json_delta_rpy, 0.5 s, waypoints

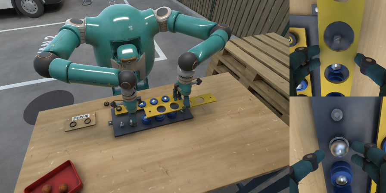R 465 -47 907, 0 -1 -100, -100 1 0, 42, tips 0 -29 145, 12 30 147, -12 29 146. L 462 190 937, -2 1 -100, 100 1 -2, 52, tips 0 35 145, 12 -34 146, -12 -34 146. Base. Camera 924 -73 1493, -70 14 -70, 24 97 -5

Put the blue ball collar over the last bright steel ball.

{"right": {"position": {"x": -68.8, "y": 7.7, "z": 23.6}, "rotation": {"roll": 0.2, "pitch": 0.1, "yaw": -0.3}, "grip": 0.40, "thumb": {"thumb_x": 0.0, "thumb_y": -4.8, "thumb_z": 0.0}, "index": {"index_x": 0.0, "index_y": 3.4, "index_z": 0.1}, "middle": {"middle_x": 0.0, "middle_y": 3.8, "middle_z": 0.1}}, "left": {"position": {"x": -0.2, "y": -0.1, "z": 0.1}, "rotation": {"roll": -0.4, "pitch": 0.1, "yaw": 0.0}, "grip": 0.29, "thumb": {"thumb_x": 0.0, "thumb_y": -28.8, "thumb_z": -8.4}, "index": {"index_x": 0.0, "index_y": 24.7, "index_z": -6.1}, "middle": {"middle_x": 0.0, "middle_y": 24.2, "middle_z": -5.7}}, "base": {"forward": -0.7, "left": 0.3, "turn_left": 0.0}}
